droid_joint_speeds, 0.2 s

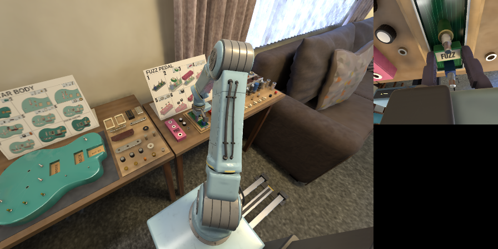R joints 40 37 15 109 -25 42 -28, 484 -237 840, 0 1 -100, 1 -100 -1, 37. Torso joints 459. Camera 7 142 1447, 58 -37 -73, -54 -84 0

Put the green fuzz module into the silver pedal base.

[-0.01, 0.00, -0.01, 0.00, -0.01, 0.00, 0.00, 0.28, 0.000]
